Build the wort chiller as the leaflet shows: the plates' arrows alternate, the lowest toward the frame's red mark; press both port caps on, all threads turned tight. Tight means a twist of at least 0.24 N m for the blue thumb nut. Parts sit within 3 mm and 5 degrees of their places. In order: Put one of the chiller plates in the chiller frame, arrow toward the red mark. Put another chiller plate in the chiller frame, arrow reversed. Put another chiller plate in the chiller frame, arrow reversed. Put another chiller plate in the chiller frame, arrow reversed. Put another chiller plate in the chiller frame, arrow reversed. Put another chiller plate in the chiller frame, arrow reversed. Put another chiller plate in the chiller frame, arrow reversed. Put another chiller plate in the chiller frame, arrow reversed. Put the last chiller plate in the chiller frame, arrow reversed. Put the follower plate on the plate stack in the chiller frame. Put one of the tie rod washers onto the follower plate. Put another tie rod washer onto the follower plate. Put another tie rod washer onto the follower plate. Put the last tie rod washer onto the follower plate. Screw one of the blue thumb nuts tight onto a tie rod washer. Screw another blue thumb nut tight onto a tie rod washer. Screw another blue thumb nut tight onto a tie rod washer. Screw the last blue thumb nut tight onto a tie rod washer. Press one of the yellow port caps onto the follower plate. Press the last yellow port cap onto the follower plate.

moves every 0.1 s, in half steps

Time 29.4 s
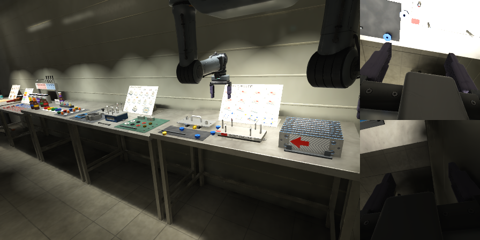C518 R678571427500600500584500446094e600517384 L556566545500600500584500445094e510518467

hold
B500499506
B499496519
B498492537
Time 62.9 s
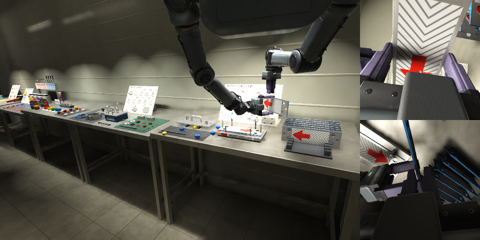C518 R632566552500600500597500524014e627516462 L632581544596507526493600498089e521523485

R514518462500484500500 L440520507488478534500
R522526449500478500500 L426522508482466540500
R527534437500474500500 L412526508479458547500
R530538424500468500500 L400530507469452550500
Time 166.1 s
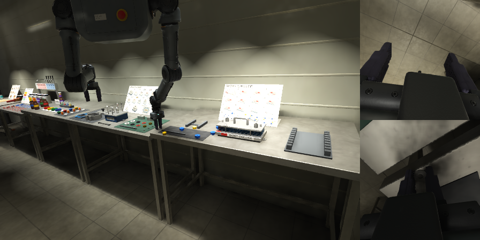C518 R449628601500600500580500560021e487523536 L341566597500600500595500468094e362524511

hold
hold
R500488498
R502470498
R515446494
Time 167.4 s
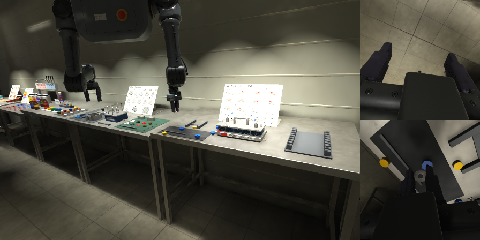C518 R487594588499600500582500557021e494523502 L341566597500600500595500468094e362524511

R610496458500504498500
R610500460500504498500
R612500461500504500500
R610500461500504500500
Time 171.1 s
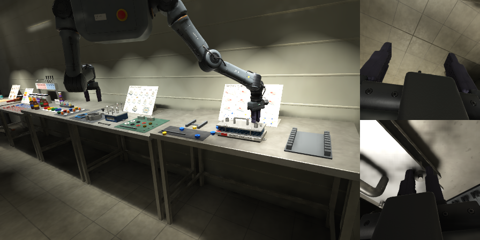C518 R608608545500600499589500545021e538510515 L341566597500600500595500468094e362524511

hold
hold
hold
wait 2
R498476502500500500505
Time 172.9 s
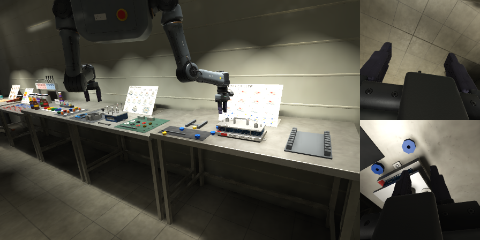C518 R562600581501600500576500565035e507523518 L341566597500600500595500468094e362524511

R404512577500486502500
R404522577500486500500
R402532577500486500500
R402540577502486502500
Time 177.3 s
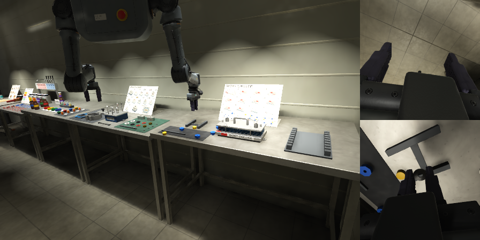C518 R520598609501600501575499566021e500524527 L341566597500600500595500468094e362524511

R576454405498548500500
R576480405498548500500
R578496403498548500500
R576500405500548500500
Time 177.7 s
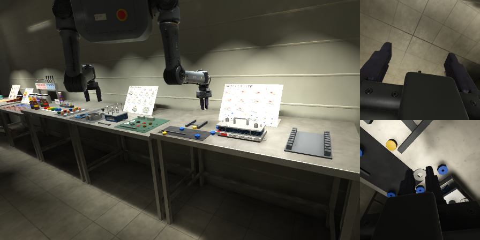C518 R537593589500600500594500535021e492525515 L341566597500600500595500468094e362524511

R576500405500548500500
R576500405498548500500
R578500407498548498500
R578500407500548498500
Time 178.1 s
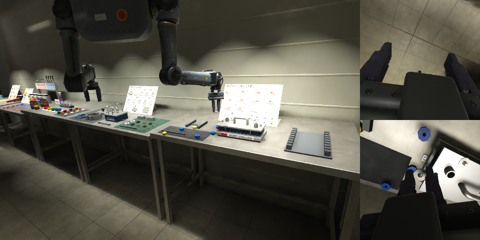C518 R554593568500600500600500499021e486525512 L341566597500600500595500468094e362524511

R576500407500548500500
R576502407498548500500
R576502407498546500500
R578502405500546500500
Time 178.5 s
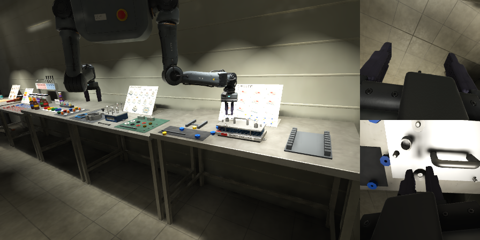C518 R571594547499600500593501463021e488525515 L341566597500600500595500468094e362524511

R576502407500548498500
R576504407498548498500
R573504413498544500500
R564502422500538500500
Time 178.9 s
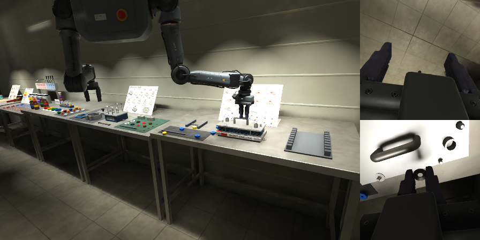C518 R588595527499600500575501434021e499524517 L341566597500600500595500468094e362524511

R546502443500528500500
R526502465498518500500
R513500487
R504500498500502498500
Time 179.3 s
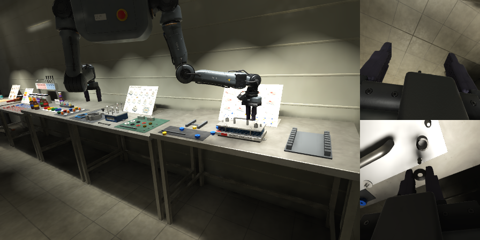C518 R593595521499600499567500426021e505523516 L341566597500600500595500468094e362524511

R500500500
hold
R500500500
R500504502
R498510502
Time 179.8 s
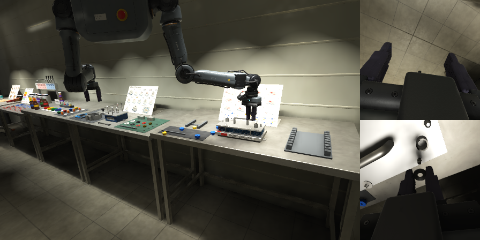C518 R593596521499600499567500425021e505524516 L341566597500600500595500468094e362524511

R500522500
R500536500498500502500
R500538500
R500534500500500500500
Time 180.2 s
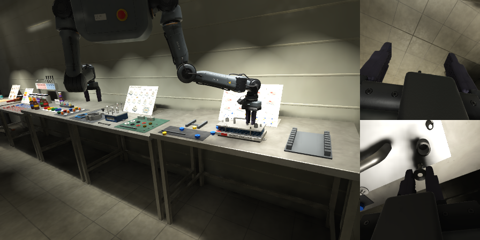C518 R593602521498600499567500425021e507523515 L341566597500600500595500468094e362524511

R500528500
R500522500
R500516500
R500510500500500500510
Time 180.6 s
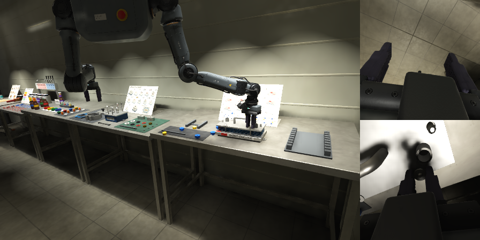C518 R593607521499600499567500425021e509523514 L341566597500600500595500468094e362524511

R500504500500500500509
hold
hold
hold
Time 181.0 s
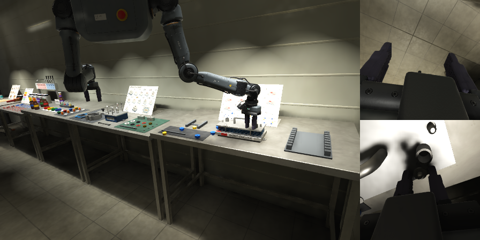C518 R593608521499600499567500425030e509523514 L341566597500600500595500468094e362524511

hold
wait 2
R498482500500500500512
R496460504500498500500
R490442517500486500500
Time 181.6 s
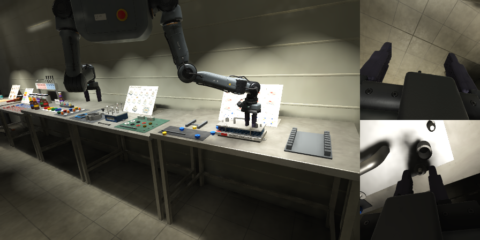C518 R592604521499600499567500426031e507523515 L341566597500600500595500468094e362524511

R480436534500474500500
R464452558500456500500
R452474578500440500500
R446490589500428502500
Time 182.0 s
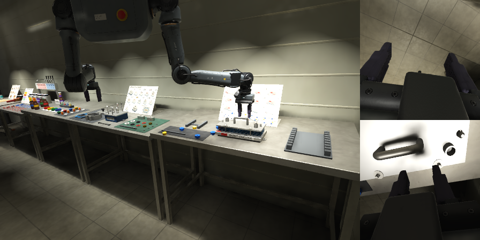C518 R585593533500600499587500451042e499524516 L341566597500600500595500468094e362524511

R442498595500424502500
R442502597502424500500
R440502597502424500500
R440506597502424502500
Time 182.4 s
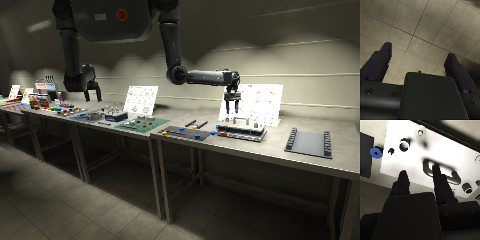C518 R572593554500600499600500507042e494525515 L341566597500600500595500468094e362524511

R442512597502424502500
R446536593502428500500
R449564584500436500500e542496493
R461584563500450502500e550494500
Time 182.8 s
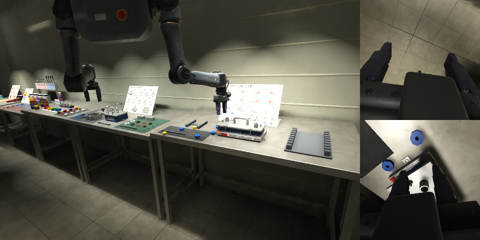C518 R560601574500600499582500558042e500524514 L341566597500600500595500468094e362524511

R475590543502468502500
R490572517502484500500
R498546504
R502522500
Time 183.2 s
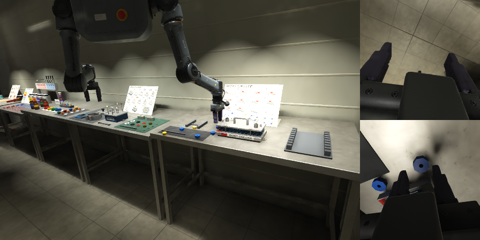C518 R556616580500600500571500570042e508523516 L341566597500600500595500468094e362524511

hold
hold
R500506502500500500500
R500512502
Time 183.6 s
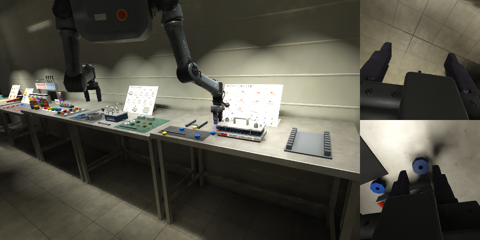C518 R556617580500600500571500570042e509523516 L341566597500600500595500468094e362524511

R502526504500498500500
R502538502
R502534500
R500524500
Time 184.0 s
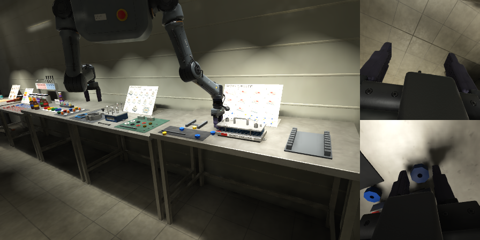C518 R557624580500600500571500571042e512522519 L341566597500600500595500468094e362524511

R500512500
R500504500
hold
R500500500500500500460
R500500500500500500460
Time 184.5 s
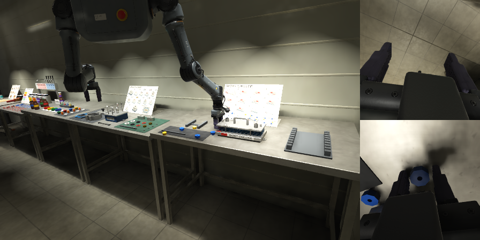C518 R557626580500600500571500571042e513522520 L341566597500600500595500468094e362524511

R500500500500500500460
R500500500500500500463
hold
hold
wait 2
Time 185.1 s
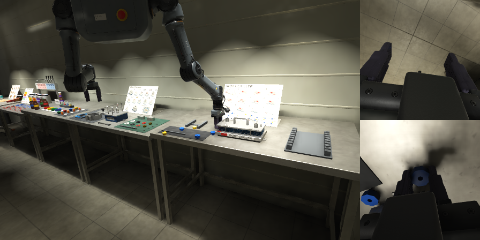C518 R557626580500600500571500571030e513522520 L341566597500600500595500468094e362524511

R500486500
R500470500
R500452498
R500434496
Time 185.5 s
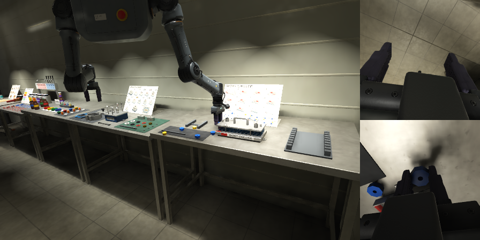C518 R557617580500600500571500571030e511522517 L341566597500600500595500468094e362524511

R500418486
R504408465
R507410439500504500500
R511420416
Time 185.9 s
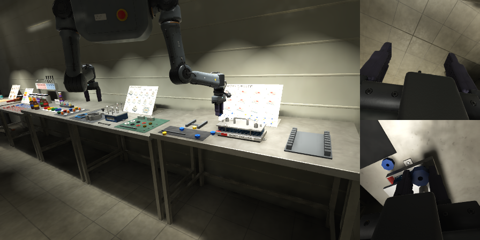C518 R558598570501600501572499570030e499524511 L341566597500600500595500468094e362524511

R511444398498504502500
R512468394498506502500
R513488400
R511498414498504500500
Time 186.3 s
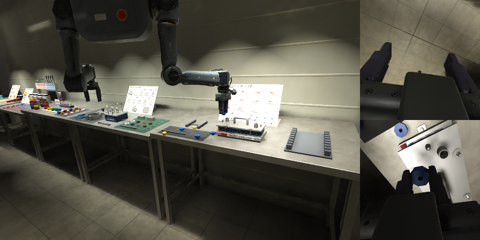C518 R561592549500600500574500568030e487525512 L341566597500600500595500468094e362524511

R507500439
R504502463e485498496
R502500484e492498497
Re498500498
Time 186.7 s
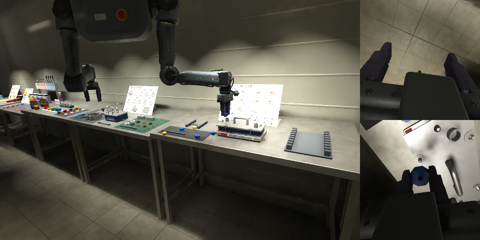C518 R561592541500600500574500567030e484524512 L340566597500600500595500468094e362524511

hold
hold
hold
hold
R500510500
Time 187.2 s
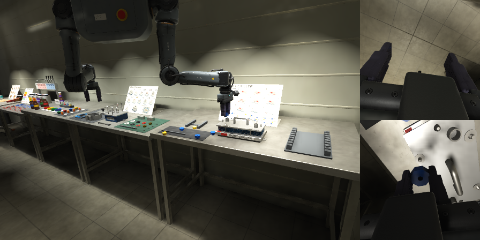C518 R562592542500600500574500567030e484524511 L341566597500600500595500468094e362524511

R500520502
R500534502
R500542500
R500536498
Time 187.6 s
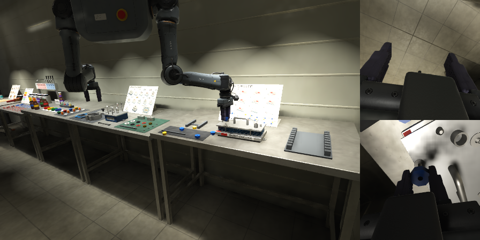C518 R562600541500600499574501567030e488524504 L341566597500600500595500468094e362524511

R500526498
R500520500
R500516500
R502512500
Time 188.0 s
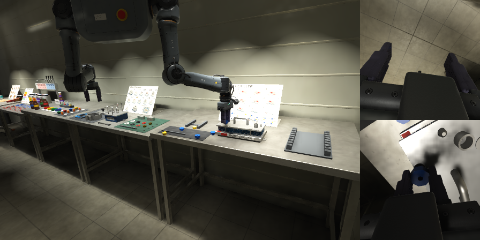C518 R562604542500600500574500567030e491523501 L341566597500600500595500468094e362524511

R500510500
hold
R500502500498500500500
hold
hold
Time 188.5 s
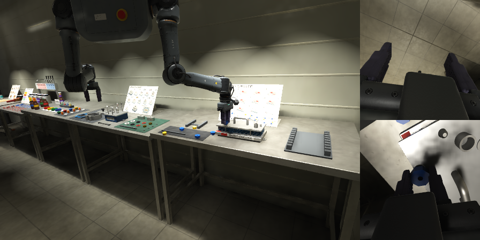C518 R562605542500600500574500567030e491523500 L341566597500600500595500468094e362524511

R500500500498524500500
R500500500498544500510
R500500500498532500504
hold
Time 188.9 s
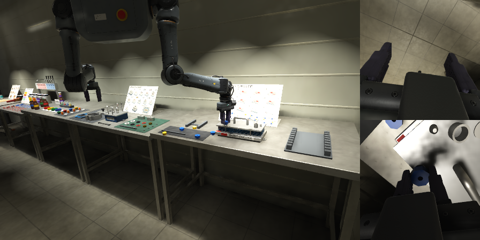C518 R562605542500600500587500550030e489523502 L341566597500600500595500468094e362524511

R504500502500502500500
R505498508
R495498525
R484498538
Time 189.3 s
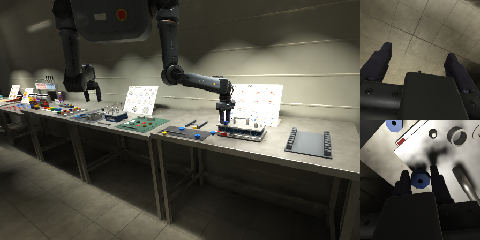C518 R561605543499600499587501549035e489523503 L341566597500600500595500468094e362524511

R483498526
R489498495
R511502453
R533502434
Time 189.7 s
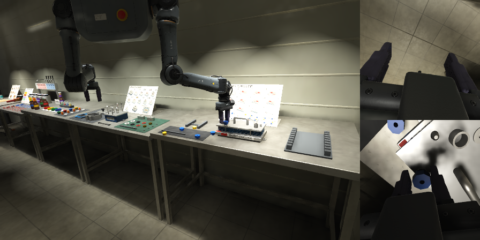C518 R561604541500600500587500550035e488523502 L341566598500600500595500468094e362524511

R531500452
R514500496
R489500547
R469500566
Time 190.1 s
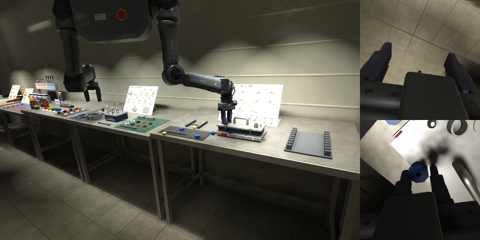C518 R562605542499600499587501549035e490523503 L341566597500600500595500468094e362524511

R471500548
R487500506
R511500453
R531500434
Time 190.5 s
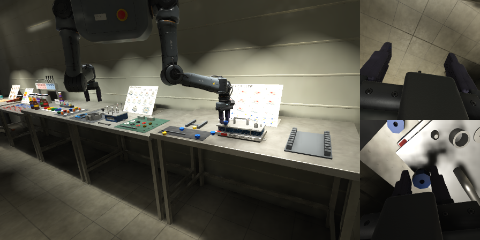C518 R562604541500600500587500550035e489523502 L341566598500600500595500468094e362524511

R529500454
R514500496
R489500546
R469500566
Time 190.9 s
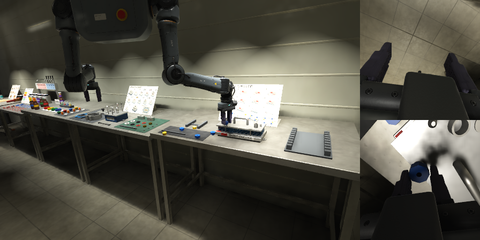C518 R563605540499600499587501549035e490523502 L341566597500600500595500468094e362524511

R471500548
R487498506e481500496
R511500454e487500495
R531502436
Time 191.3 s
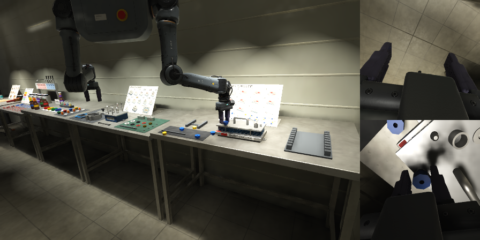C518 R561605541500600500587500550034e488523502 L341566598500600500595500468094e362524511

R531502450
R515500494
R487500546500500500500
R467500566
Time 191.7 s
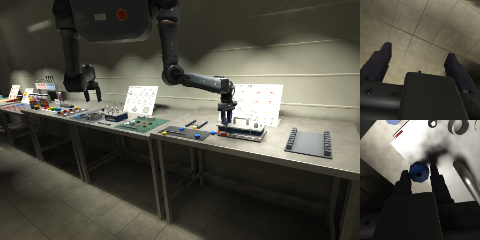C518 R562605542499600499587501550034e490523503 L341566597500600500595500468094e362524511

R471500549
R486498504
R511500453
R531502434
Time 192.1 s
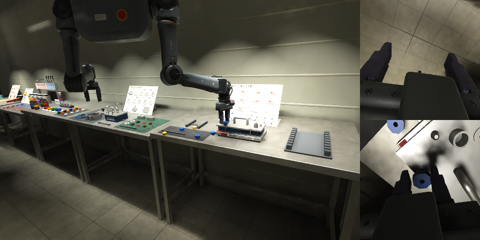C518 R561605541500600500587499550035e488523502 L341566598500600500595500468094e362524511

R531502452
R516500496
R489498547
R467500566
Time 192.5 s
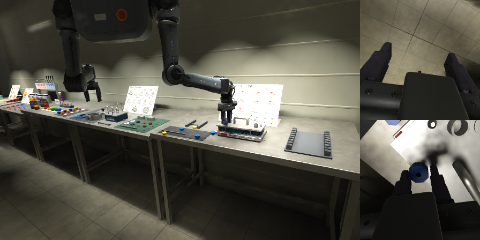C518 R562605542499600499587501550035e490523502 L341566597500600500595500468094e362524511

R471500546
R486498504
R511500454
R531502434
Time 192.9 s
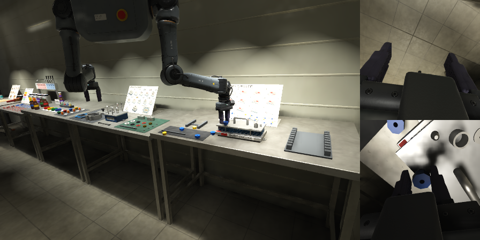C518 R561605541500600500587500550035e488523502 L341566598500600500595500468094e362524511

R531502452
R515500494
R489500547
R467500568
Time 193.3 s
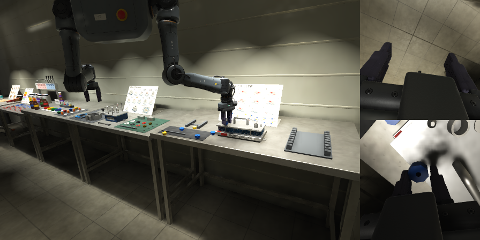C518 R562605542499600499587501550035e490523502 L341566597500600500595500468094e362524511

R469500548
R486498504
R511500453e489498495
R531502434e502500498
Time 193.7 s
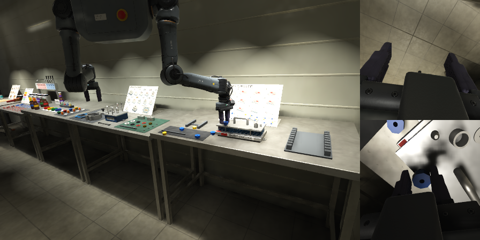C518 R561605541500600500587500550035e488523502 L341566598500600500595500468094e362524511

R529502452e510500501
R515500494
R489500547
R469500568
